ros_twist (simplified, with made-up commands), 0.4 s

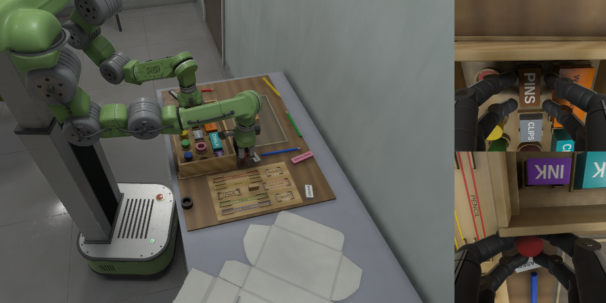R 564 -81 49, -2 8 -100, -26 96 9, 6, tips 19 -12 145, 18 10 145, -18 10 145, -18 -10 145. L 371 102 48, 6 2 -100, 97 24 6, 30, tips 19 23 147, 18 -23 146, -18 -23 147, -18 23 146. Base. Camera 527 -892 964, -2 67 -74, 100 2 0

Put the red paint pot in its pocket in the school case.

right_twist: {linear: {x: -0.005, y: 0.004, z: 0.156}, angular: {x: 0.00, y: 0.00, z: 0.00}}
right_gripper: {position: 0.000}
right_thumb: {thumb_x: 0.000, thumb_y: 0.000, thumb_z: 0.000}
right_index: {index_x: 0.000, index_y: 0.000, index_z: 0.000}
right_middle: {middle_x: 0.000, middle_y: 0.000, middle_z: 0.000}
right_ring: {ring_x: 0.000, ring_y: 0.000, ring_z: 0.000}
left_twist: {linear: {x: 0.058, y: 0.036, z: 0.133}, angular: {x: 0.00, y: 0.01, z: 0.00}}
left_gripper: {position: 0.032}
left_thumb: {thumb_x: 0.000, thumb_y: 0.000, thumb_z: 0.000}
left_index: {index_x: 0.000, index_y: -0.003, index_z: 0.000}
left_middle: {middle_x: 0.000, middle_y: 0.000, middle_z: 0.000}
left_ring: {ring_x: 0.000, ring_y: 0.003, ring_z: 0.000}
cmd_vel: {linear: {x: 0.000, y: 0.000}, angular: {z: 0.000}}
